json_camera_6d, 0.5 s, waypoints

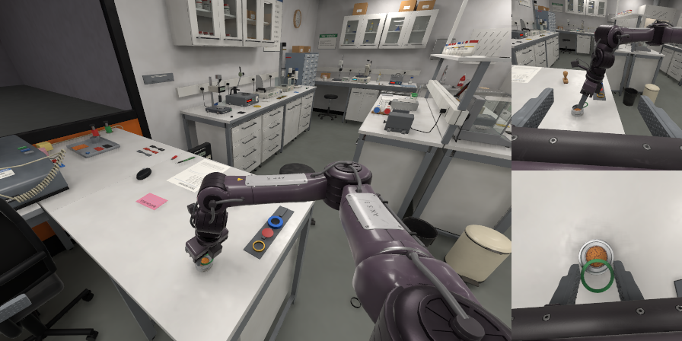R -155 262 625, -23 71 66, 68 -37 63, 43. L -306 217 271, 59 -35 73, 81 29 -51, 110. Base. Camera 603, 0 -86 -51
{"right": {"position": [-0.155, 0.262, 0.625], "rotation": [-0.695, -0.598, 0.399, 0.681, -0.370, 0.632], "gripper": 0.043}, "left": {"position": [-0.306, 0.217, 0.271], "rotation": [0.030, -0.893, -0.448, 0.809, 0.285, -0.513], "gripper": 0.110}, "base": [0.000, 0.000, 0.000]}

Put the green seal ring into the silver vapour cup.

{"right": {"position": [-0.168, 0.268, 0.643], "rotation": [-0.696, -0.597, 0.399, 0.681, -0.370, 0.632], "gripper": 0.037}, "left": {"position": [-0.306, 0.217, 0.271], "rotation": [0.031, -0.893, -0.449, 0.809, 0.286, -0.513], "gripper": 0.110}, "base": [0.000, 0.000, 0.000]}
